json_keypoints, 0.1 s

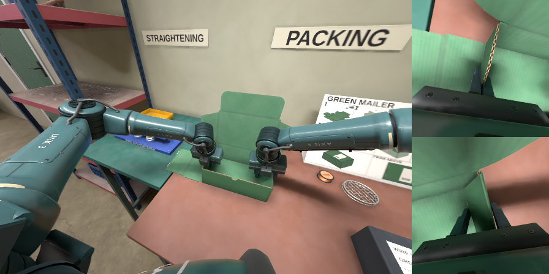R 504 -88 25, 24 -18 -95, -8 -98 16, 48. L 505 133 18, 33 -1 -94, -4 -100 0, 2. Base. Camera 111 26 453, 77 24 -58, 30 -95 0
{"right": {"points": [475.0, -67.0, 139.6, 507.0, -54.8, 19.6, 501.5, -122.0, 30.8]}, "left": {"points": [465.6, 134.8, 130.8, 504.9, 122.1, 17.6, 505.9, 144.1, 17.6]}, "base": [0.0, 0.0, 0.000]}

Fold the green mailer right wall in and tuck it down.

{"right": {"points": [476.7, -69.3, 137.7, 507.2, -76.8, 21.0, 504.9, -104.7, 25.7]}, "left": {"points": [463.8, 136.0, 114.8, 503.4, 125.3, 1.5, 504.3, 145.3, 1.7]}, "base": [0.2, 0.0, 0.000]}
